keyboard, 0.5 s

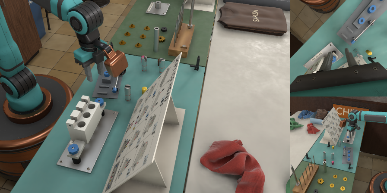R -179 630 750, 0 100 -1, 67 1 75, 39. Camera 1572, 0 70 71, 100 0 0

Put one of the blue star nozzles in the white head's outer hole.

> d14 f48 w96
